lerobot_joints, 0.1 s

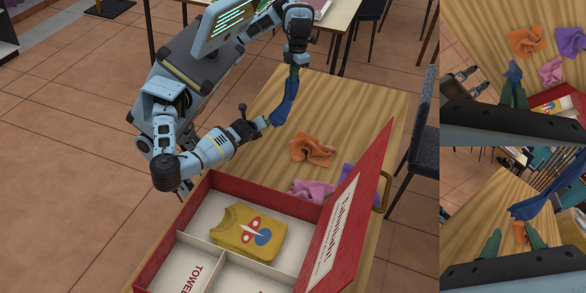R joints 115 65 -86 134 114 -34 105, 390 -84 1014, 8 87 -48, 72 28 64, 50. L joints 158 19 -98 88 -53 98 117, 454 62 1167, -1 0 -100, 75 -66 0, 6. Torso joints 383. Base. Camera 786 -1303 2056, -32 67 -67, 90 43 0
{"right_j1.pos": 115.2, "right_j2.pos": 65.2, "right_j3.pos": -85.7, "right_j4.pos": 134.4, "right_j5.pos": 114.2, "right_j6.pos": -34.1, "right_j7.pos": 105.1, "right_grip.pos": 45, "left_j1.pos": 158.4, "left_j2.pos": 19.3, "left_j3.pos": -97.6, "left_j4.pos": 87.6, "left_j5.pos": -52.6, "left_j6.pos": 97.6, "left_j7.pos": 117.1, "left_grip.pos": 6, "t1.pos": 382.7, "forward.pos": 0.0, "left.pos": 0.0, "turn_left.pos": 0.0}

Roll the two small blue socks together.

{"right_j1.pos": 114.0, "right_j2.pos": 66.5, "right_j3.pos": -85.3, "right_j4.pos": 134.0, "right_j5.pos": 116.7, "right_j6.pos": -31.1, "right_j7.pos": 109.6, "right_grip.pos": 45, "left_j1.pos": 159.4, "left_j2.pos": 17.7, "left_j3.pos": -98.0, "left_j4.pos": 84.3, "left_j5.pos": -52.1, "left_j6.pos": 98.7, "left_j7.pos": 119.4, "left_grip.pos": 5, "t1.pos": 382.7, "forward.pos": 0.1, "left.pos": -0.1, "turn_left.pos": 0.0}
